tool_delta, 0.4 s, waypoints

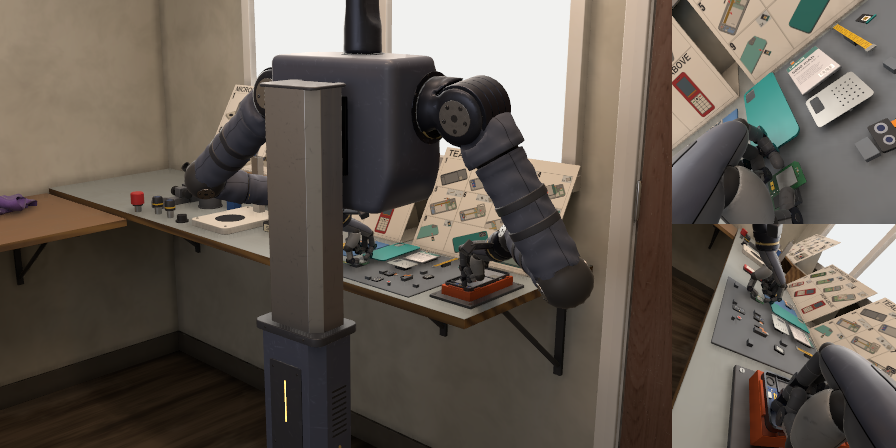R 288 616 1823, -14 94 31, -38 -34 86, 0, tips 21 44 80, 17 47 124, 6 43 74, -10 40 66, -22 39 60. L 57 650 2090, 2 100 2, -67 2 -74, 11, tips 17 -29 106, 17 -65 108, 7 -44 74, -10 -40 66, -21 -39 59. Base. Camera 1479, 0 25 97, 100 1 0

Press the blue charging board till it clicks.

R499500494502500500500t500500500i499505502m500500500r500500500l500500500 L500499500500500500493t500495500i501506499m500500500r500500500l500500500
